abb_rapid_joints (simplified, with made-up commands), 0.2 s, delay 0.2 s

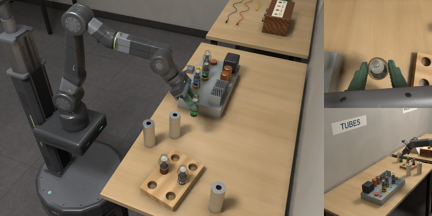R joints -10 24 76 -4 41 6, 683 36 209, 63 7 -77, 11 -99 1, 37. Torso joints 296. Base. Camera 939 -892 1029, -30 69 -66, 92 39 -1
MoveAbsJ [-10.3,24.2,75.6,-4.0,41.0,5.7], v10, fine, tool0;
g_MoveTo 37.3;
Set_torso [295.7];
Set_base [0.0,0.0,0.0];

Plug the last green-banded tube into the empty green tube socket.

MoveAbsJ [-23.4,24.0,80.5,-21.5,40.8,34.0], v400, fine, tool0;
g_MoveTo 27.7;
Set_base [0.1,-0.1,0.0];
